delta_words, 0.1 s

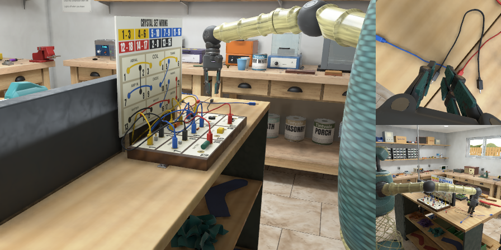R 110 281 1551, 1 98 -21, -100 0 -3, 24. Base. Camera 1219, 0 27 96, 100 -2 0

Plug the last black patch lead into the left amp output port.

R down 8 tipnear 1 cw 5 B500500500
